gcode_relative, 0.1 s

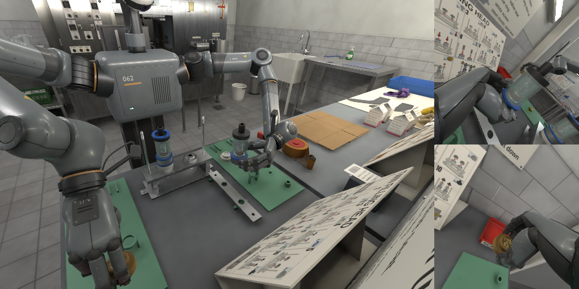R 660 -245 165, 14 0 -99, 98 -15 14, 44, tips 17 16 123, 26 77 124, 6 76 124, -13 42 57. L 527 145 156, -41 -89 -21, -91 42 1, 46, tips 16 -14 123, 26 -77 125, 6 -76 124, -14 -43 56. Base. Camera 891 -209 527, -68 49 -55, 56 83 4

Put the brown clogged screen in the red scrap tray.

T1 G91 G1 X21.2 Y-6.4 Z-6.2 A0.0 B0.0 C0.0 S29.4
T2 G91 G1 X0.0 Y0.0 Z0.0 A0.0 B0.0 C0.0 S31.0
